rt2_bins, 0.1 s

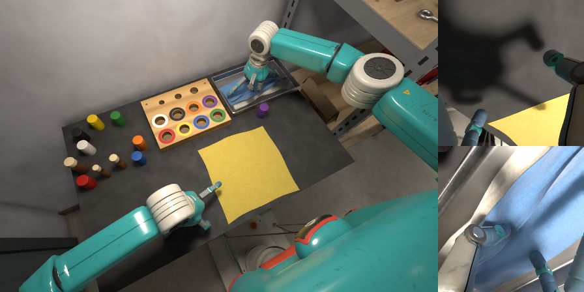R 628 -168 26, 1 -5 -100, 100 2 1, 37, tips 0 -10 123, 101 0 103, 0 41 123, -96 0 108. L 311 201 31, 5 -17 -98, 95 30 -1, 89, tips 0 52 123, 101 0 103, 0 -51 124, -98 0 107. Base. Camera 224 191 642, 35 -20 -91, -43 -90 4

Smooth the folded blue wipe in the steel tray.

0 128 128 127 128 128 128 179 128 128 128 128 128 128 128 128 128 128 128 128 128 128 128 128 128 128 75 128 128 128 128 128 128 128 128 128 128 128 128 128 128 128
